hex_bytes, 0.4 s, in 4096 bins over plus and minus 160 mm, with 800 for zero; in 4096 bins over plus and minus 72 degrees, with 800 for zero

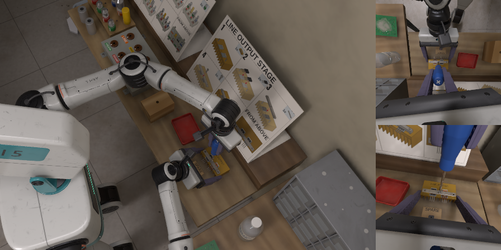R 132 1387 469, 60 71 37, 52 0 -86, 112. L 143 1227 475, 0 100 0, -64 0 77, 27. Base. Camera 1415, 4 91 41, 100 -4 0

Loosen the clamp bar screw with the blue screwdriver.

80080080080080080034A8007FD82B805801B19FFC800800800
